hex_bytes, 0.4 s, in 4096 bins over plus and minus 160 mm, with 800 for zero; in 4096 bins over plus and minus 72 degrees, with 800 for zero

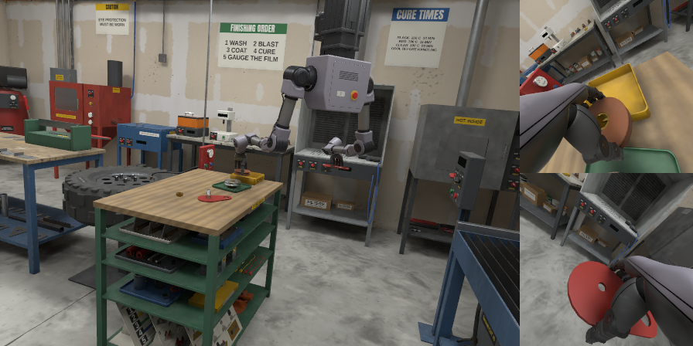R 567 431 2360, 3 100 5, 42 -6 91, 96, tips 15 -5 124, 27 116 118, 5 104 125, -16 103 123, -40 103 102. L -67 453 2075, 4 100 -5, -5 -4 -100, 93, tips 15 -6 125, 27 -114 120, 5 -114 122, -16 -109 120, -40 -101 104. Base. Camera 536, 2 21 98, 100 -9 0

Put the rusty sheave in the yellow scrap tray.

8008008008008008001E280080080080080080080080080080080D80A80080080097B3CA80F7F17FF7D330680D7FF7FF800800800800800800800800800800800800800800800
